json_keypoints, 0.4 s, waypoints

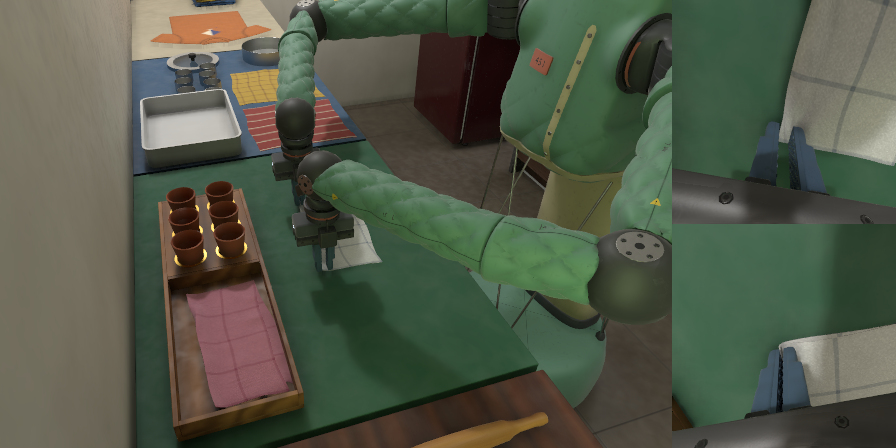R 708 -168 14, 0 -1 -100, -98 20 0, 2. L 754 64 14, 0 0 -100, -98 20 0, 11. Base. Camera 1078 771 709, -35 -71 -61, -90 44 0
{"right": {"points": [708.1, -167.3, 133.9, 718.7, -170.0, 13.9, 697.2, -165.8, 13.9]}, "left": {"points": [754.2, 63.3, 133.9, 738.5, 66.9, 14.0, 769.4, 60.7, 13.9]}, "base": [0.0, 0.0, 0.000]}

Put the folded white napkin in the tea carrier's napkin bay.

{"right": {"points": [703.9, -168.0, 132.8, 714.3, -170.2, 12.8, 694.5, -166.6, 12.7]}, "left": {"points": [750.8, 63.9, 133.4, 740.7, 66.3, 13.4, 760.7, 62.5, 13.4]}, "base": [0.1, 0.0, 0.000]}
